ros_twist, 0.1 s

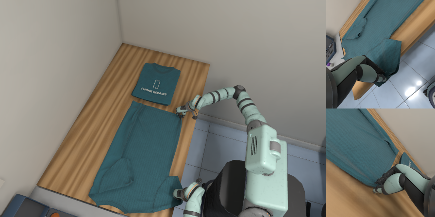R 542 -323 823, -7 0 -100, 100 0 -7, 0, tips 11 29 106, 18 41 105, 4 42 106. L 415 163 832, -31 0 -95, -95 0 31, 0, tips 11 -36 105, 17 -45 106, 3 -44 106. Base. Camera 493 461 2061, 12 -54 -83, -96 -28 5

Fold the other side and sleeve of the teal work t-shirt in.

right_twist: {linear: {x: 0.000, y: 0.000, z: 0.000}, angular: {x: 0.00, y: 0.00, z: 0.00}}
right_gripper: {position: 0.000}
right_thumb: {thumb_x: 0.000, thumb_y: 0.000, thumb_z: 0.000}
right_index: {index_x: 0.000, index_y: 0.000, index_z: 0.000}
right_middle: {middle_x: 0.000, middle_y: 0.000, middle_z: 0.000}
left_twist: {linear: {x: -0.002, y: -0.008, z: 0.000}, angular: {x: 0.00, y: 0.04, z: 0.00}}
left_gripper: {position: 0.000}
left_thumb: {thumb_x: 0.000, thumb_y: 0.000, thumb_z: 0.000}
left_index: {index_x: 0.000, index_y: 0.000, index_z: 0.000}
left_middle: {middle_x: 0.000, middle_y: 0.000, middle_z: 0.000}
cmd_vel: {linear: {x: 0.000, y: 0.000}, angular: {z: 0.00}}
